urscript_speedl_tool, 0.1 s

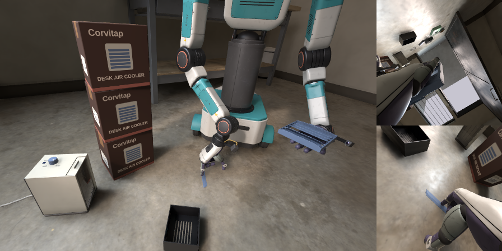R 137 547 588, 33 94 4, -94 33 -12, 52, tips 15 0 122, 14 98 120, 6 36 87, -9 32 78, -18 32 70. L 426 238 471, -31 -86 -40, 75 -48 45, 26, tips 56 -104 74, 27 -141 91, 5 -150 97, -18 -142 93, -40 -121 80. Camera 575, 3 49 87, 100 -5 0

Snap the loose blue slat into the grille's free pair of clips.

speedl(in_tool([0.001, 0.020, -0.050, -0.25, 0.00, 0.04]), a=5) # right
rq_move(124) # right
set_thumb([0.000, 0.026, -0.005]) # right
set_index([0.014, -0.066, 0.012]) # right
set_middle([0.000, 0.000, 0.000]) # right
set_ring([0.000, 0.000, 0.000]) # right
set_little([0.000, 0.000, 0.000]) # right
speedl(in_tool([0.000, 0.000, 0.000, 0.00, 0.00, 0.00]), a=5) # left
rq_move(183) # left
set_thumb([0.000, 0.000, 0.000]) # left
set_index([0.000, 0.000, 0.000]) # left
set_middle([0.000, 0.000, 0.000]) # left
set_ring([0.000, 0.000, 0.000]) # left
set_little([0.000, 0.000, 0.000]) # left
